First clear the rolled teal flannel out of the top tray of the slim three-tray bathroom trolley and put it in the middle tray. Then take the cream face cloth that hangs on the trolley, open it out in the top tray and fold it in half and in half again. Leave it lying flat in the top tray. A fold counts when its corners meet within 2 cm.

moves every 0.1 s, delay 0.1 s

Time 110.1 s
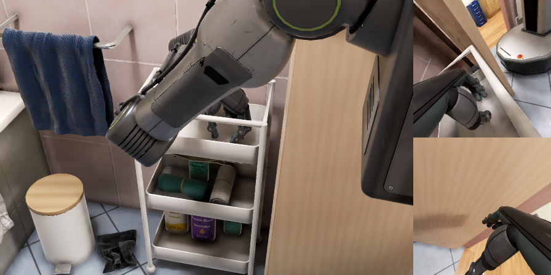C537 R715646416500600500528500596114t518487647i525624648m505625649r485625645l467623622e722622312 L510678483492600502403492525032t518469648i528420649m508419649r488452579l474454571e470622413

L500506499
hold
hold
Lt500498500i500502500m500501500
Lt500495500i500506500m500505500
hold
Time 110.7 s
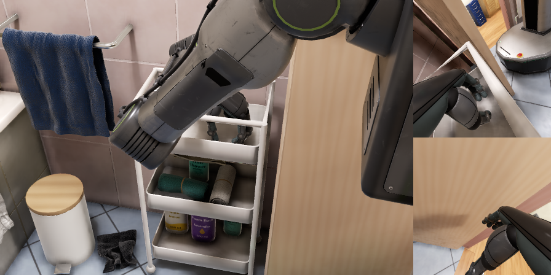C537 R715646416500600500528500596114t518487647i525624648m505625649r485625645l467623622e722622312 L511681483492600502403492525031t518469648i528420649m508420649r488452579l474454571e471623413

Lt500495500i500506500m500505500
Lt500495500i500506500m500505500
Lt500495500i500506500m500505500
Lt500494500i500506500m500505500
Lt500494500i500506500m500505500
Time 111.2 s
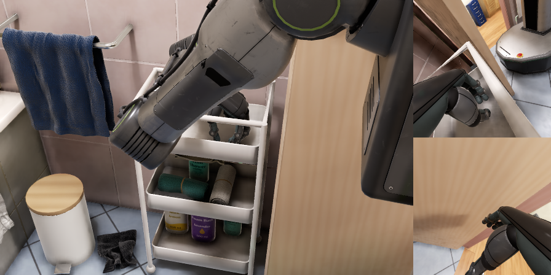C537 R715646416500600500528500596114t518487647i525624648m505625649r485625645l467623622e722622312 L510681483492600502403492525018t517464649i528430650m508428649r488452579l474454571e471623413

Lt500493499i500507499m500505500
Lt500492499i500507499m500505500
Lt501497499i500507499m500505500
Li500506500m500506500
Li499506499m500506499
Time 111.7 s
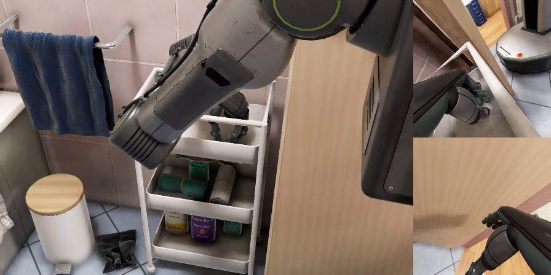C537 R715646416500600500528500596114t518487647i525624648m505625649r485625645l467623622e722622312 L510681483492600502403492525009t517462649i529437650m508433650r488452579l474454571e471623413

Li499506499m500507499
Lm500507499
Lt501495499i499502499m500502499
Lt501489498i499504499m499504498r500500499l501500499
Lt501484497i498505499m499505497r500500496l501500497
hold
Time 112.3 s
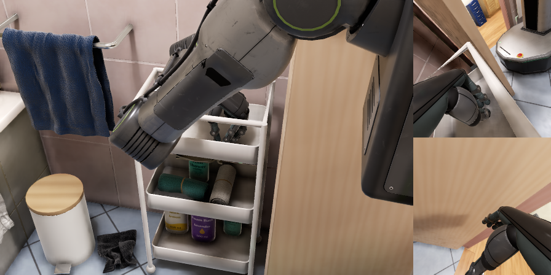C537 R715646416500600500528500596114t518487647i525624648m505625649r485625645l467623622e722622312 L511681483492600502403492525007t517464649i528442649m508438650r488452579l474454571e471623413

Lr500500496l501499497
Li498506498m499506498r500500497l501499497
Lt502485496r500500497l501499497
Lr500500497l500500497
Lr500499497l500500497
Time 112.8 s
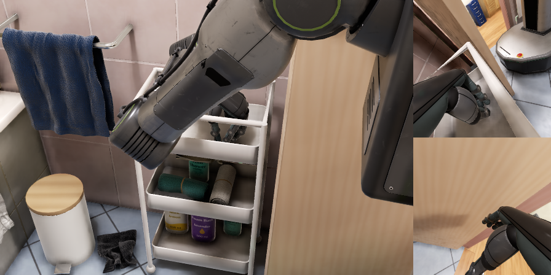C537 R715646416500600500528500596114t518487647i525624648m505625649r485625645l467623622e722622312 L510680483492600502403492525005t517463649i528441649m507439650r488452573l475453566e471623413

Lr500499497
L498496500r500499497l500499497
L496487501501499499500r499499497
L491477502502499499500
L486469502502500499500r499499498l500499499
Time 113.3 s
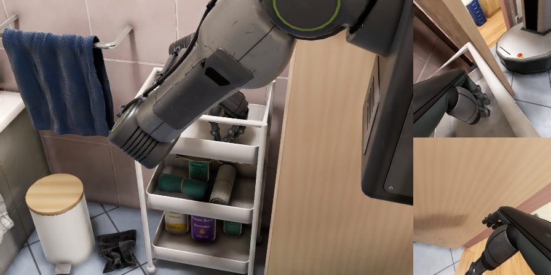C537 R715646416500600500528500596114t518487647i525624648m505625649r485625645l467623622e722622312 L510679483492600502403492524004t517463649i528441649m507439650r489451569l475452562e470622413

L479467503r500498499
L473471504l500499499
L468480505r500498499
L465491506499500500500
L464504506
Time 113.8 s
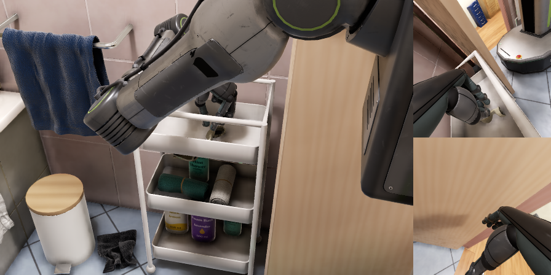C537 R715646416500600500528500596114t518487647i525624648m505625649r485625645l467623622e722622312 L503669485493600504403492524004t517463649i528441649m507440650r488449567l474451561e461614414

L466515507499500501500
L472521505499500501500
L479521504m500505497
L487516502
hold
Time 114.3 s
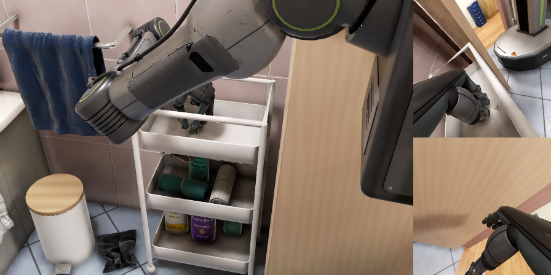C537 R715646416500600500528500596114t518487647i525624648m505625649r485625645l467623622e722622312 L489673488493600502403492524004t517463649i528441649m507440650r488449566l474451560e458611416

hold
hold
hold
L498500500501500502500t501488497i499503499m500502499r500500501l500500501
L496499501501500504500t501498498i501490501m500491500r500501502l501501504
L494498501501500506500t501509499i501480502m500478500r500501506l501503509
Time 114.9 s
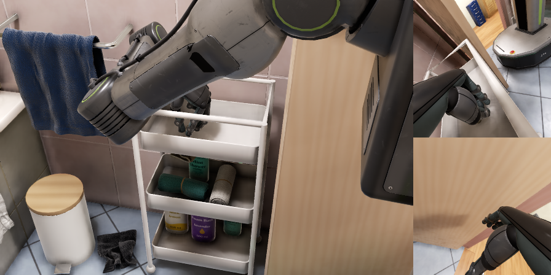C537 R715646416500600500528500596114t518487647i525624648m505625649r485625645l467623622e722622312 L487676488492600503403491524004t517463649i528441649m508439649r488449567l474451560e459611416

L493498501502500507500t501514499i501475501m500480499r500502506l501502506
L493498501502500507500t500515499i499479499m500479499
L494497501502500506500t500508500i498482497m500490500r500501503l500500502
L494497501502500506500t500502500i498487496
L494496501502500506500r500500502
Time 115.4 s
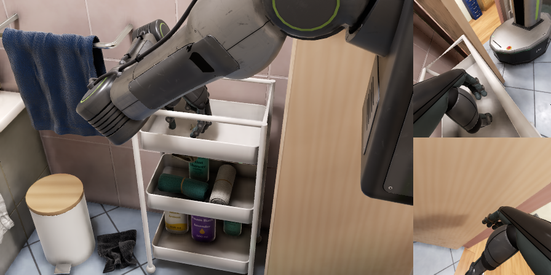C537 R715646416500600500528500596114t518487647i525624648m505625649r485625645l467623622e722622312 L484675489484599504404483524042t518475648i529416650m508415648r488451573l474453568e459611416

L493497501502500507500i500499500m500501500r500500502l501500502
L493496501501500507500t500497500i501498502r500501504
L494496501501500506500t500493499i501502502m500502499r500501502l501500500
L494496501502500506500t501490499i500503501m500503499r500500497l501500497
L494496501502500506500i500504500r500500496
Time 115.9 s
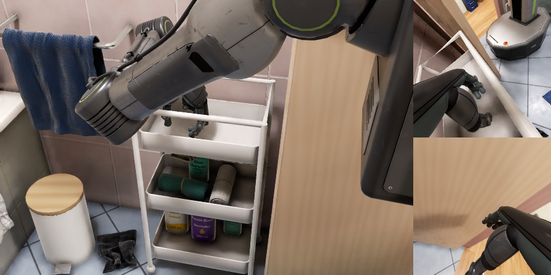C537 R715646416500600500528500596114t518487647i525624648m505625649r485625645l467623622e722622312 L481674490474596507407473524047t518474648i528406649m508413649r488452578l475453571e458611415

L493495501502500507500t500506501i500501501m500499501r500500502l500500501
L493495501502500507500i501503500
L494495501501500506500t499508501i500504501r500500502
L496496500501500504500i500504500r500500501
hold
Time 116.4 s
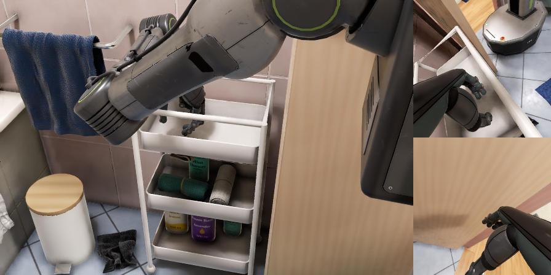C537 R715646416500600500528500596114t518487647i525624648m505625649r485625645l467623622e722622312 L478673490466594509409465523045t518475648i528411649m508413649r488452578l475453571e458611415

hold
hold
L500495499
L499490499500500499500
L499485499499499498500
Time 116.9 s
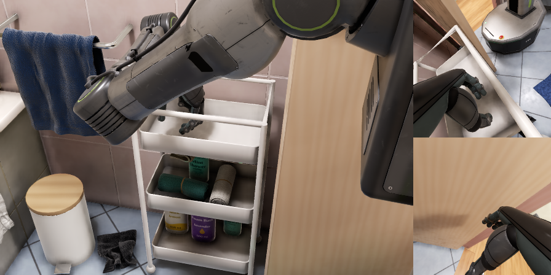C537 R715646416500600500528500596114t518487647i525624648m505625649r485625645l467623622e722622312 L477671491464593509410463523045t518475648i528413649m508413649r488452578l475453571e458611415

L500481499499498496500
L502474499499495492500
L503469498498493489500
L503471497498492489500
L503477497498493491500
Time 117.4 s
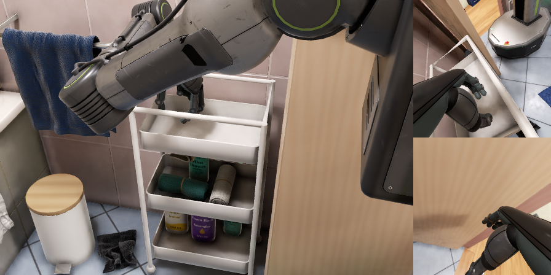C537 R715646416500600500528500596114t518487647i525624648m505625649r485625645l467623622e722622312 L478662490472596506406472518045t518475648i528413649m508413649r488452578l475453571e453605415

hold
L501493498
hold
L500498499
hold
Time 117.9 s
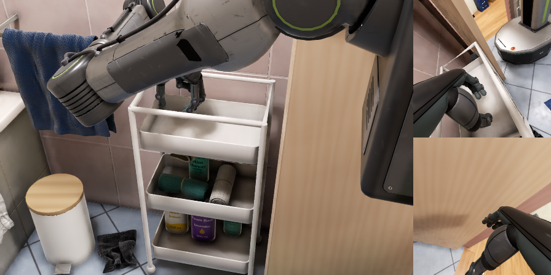C537 R715646416500600500528500596114t518487647i525624648m505625649r485625645l467623622e722622312 L479658489478597503403478514045t518475648i528413649m508413649r488452578l475453571e449600415

hold
L500491498500494498500
L500482497500488496500
L498473495500482494500
L498469494501479493500
L497469492500478492500
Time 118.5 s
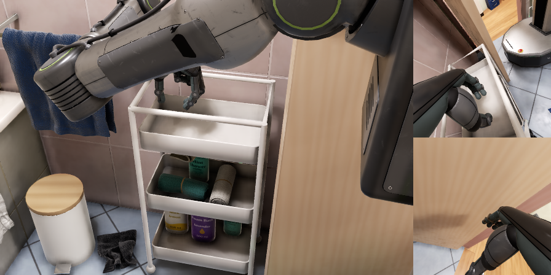C537 R715646416500600500528500596114t518487647i525624648m505625649r485625645l467623622e722622312 L479654489481598501402481503045t518475648i528413649m508413649r488452578l475453571e445596413

L496471489500478492500
L493476484500477492500
L489481479501477492500
L485488471501478492500
L481494465501479492500
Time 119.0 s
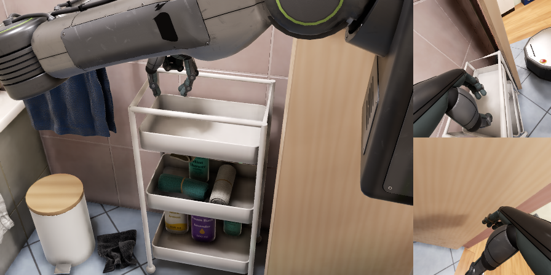C537 R715646416500600500528500596114t518487647i525624648m505625649r485625645l467623622e722622312 L476643483493600497405492468045t518475648i528413649m508413649r488452578l475453571e432580402

L478500461501480492500
L477503460501481493500
L477506459501481493500
L476510459501481493500
L475516459502481493500
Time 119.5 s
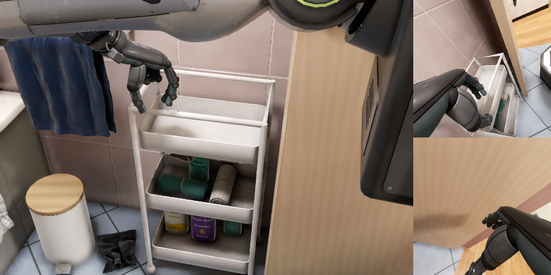C537 R715646416500600500528500596114t518487647i525624648m505625649r485625645l467623622e722622312 L468643467505600498418503443045t518475648i528413649m508413649r488452578l475453571e422555386

L476529462504481493500
L477542466507482493500
L482553474509484493500
L486558481510487493500
L490561487511489494500
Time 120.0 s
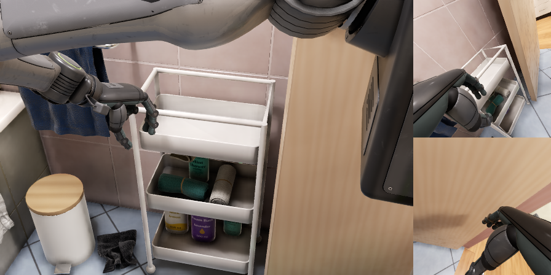C537 R715646416500600500528500596114t518487647i525624648m505625649r485625645l467623622e722622312 L459658454515599508435516425045t518475648i528413649m508413649r488452578l475453571e421556369

L492565489512490494500
L493568490512490494500
L494570489512490494500
L494566490512490495500
L494561491511491495500
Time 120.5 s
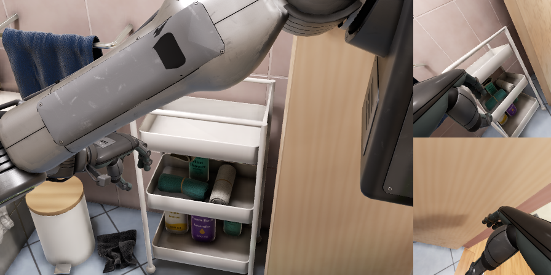C537 R715646416500600500528500596114t518487647i525624648m505625649r485625645l467623622e722622312 L456683451521594525448533421045t518475648i528413649m508413649r488452578l475453571e433590353

L495549493509493496500
L497536495506495497500
L498521497504497499500
L499510498502498500500
hold
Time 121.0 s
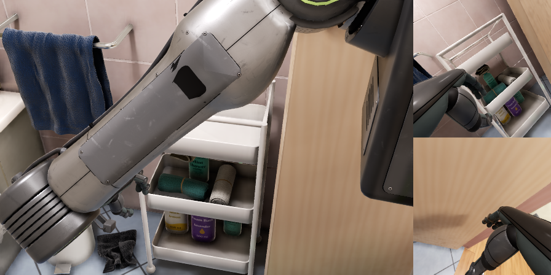C537 R715646416500600500528500596114t518487647i525624648m505625649r485625645l467623622e722622312 L454703449524589539458546422045t518475648i528413649m508413649r488452578l475453571e447610353

hold
hold
L494499501500503501500
L487499504500506501500
L477499509500510501500
L471499512501514501500
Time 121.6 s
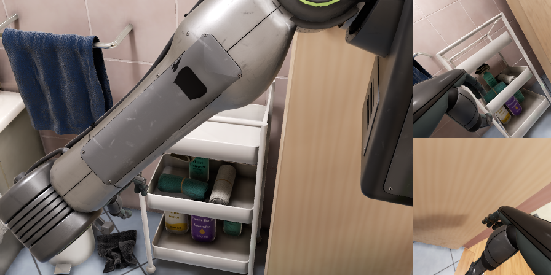C537 R715646416500600500528500596114t518487647i525624648m505625649r485625645l467623622e722622312 L453703449524589539456546423045t518475648i528413649m508413649r488452578l475453571e447610355

L468499512500515501500
L470499511500514501500
L476498509500511501500
L484498506500508500500
hold
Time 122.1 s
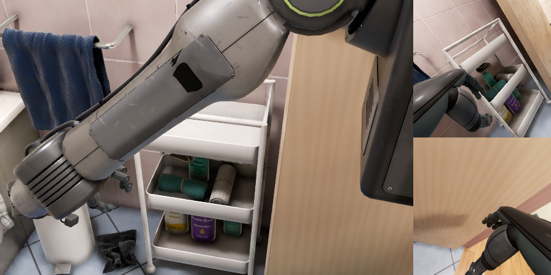C537 R715646416500600500528500596114t518487647i525624648m505625649r485625645l467623622e722622312 L441703454530589535442546433045t518475648i528413649m508413649r488452578l475453571e447612375

L496499501
hold
hold
L500499500
hold
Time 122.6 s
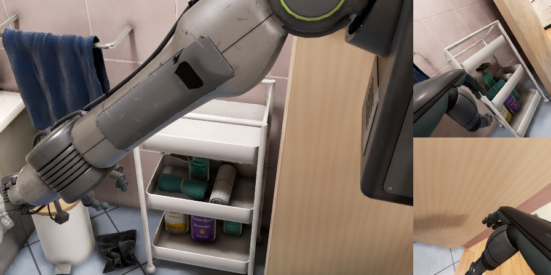C537 R715646416500600500528500596114t518487647i525624648m505625649r485625645l467623622e722622312 L439703455531589533439546435045t518475648i528413649m508413649r488452578l475453571e448612382

hold
L503490500499500502500t500497500i500502500m500502500
L506481500497501503500t500495500i500505500m500505500
L510470500496501503500t500495499i500502499m500502499
L513464500495501504500t500499500i500501500m500501500
L514459500494501504500t500499500i500501500m500501500
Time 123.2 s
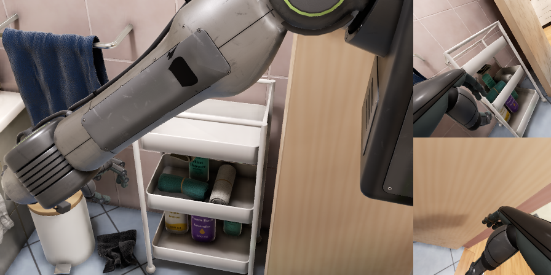C537 R715646416500600500528500596114t518487647i525624648m505625649r485625645l467623622e722622312 L441697455529591530438541434037t518471648i528416649m508416649r488452578l475453571e443608375

L516453500493501505500t500496500i500503500m500503500r500500499l500500499
L518448501493502505500t500499500i500501500m500501500r499500500l500500501
L521442501492502506500t500499500m500501500
L523437501491502506500t500501500i500501500r500500501l501500501
L524434501490502507500t500501500i500501500
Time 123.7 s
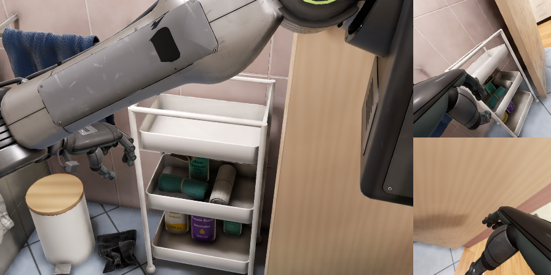C537 R715646416500600500528500596114t518487647i525624648m505625649r485625645l467623622e722622312 L447678455521596519433528431034t518469648i528417649m508418649r488452578l474453571e431588364

L525435501490503507500
L526437504491504507500
L529440512491507507500
L531447521493511507500
L531459531495516507500
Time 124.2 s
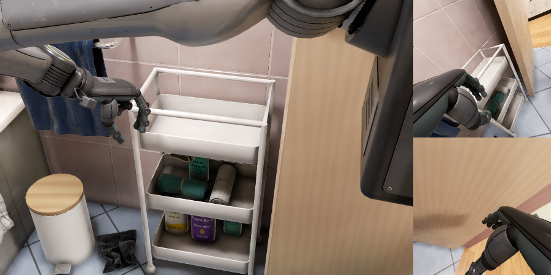C537 R715646416500600500528500596114t518487647i525624648m505625649r485625645l467623622e722622312 L456652457511599505427511432034t518470648i528418649m508418649r488452579l475453571e420554372

L528471537497518506500
L524482539499519506500
L521489539500519506500
L519496537500520505500
L519503535501522504500
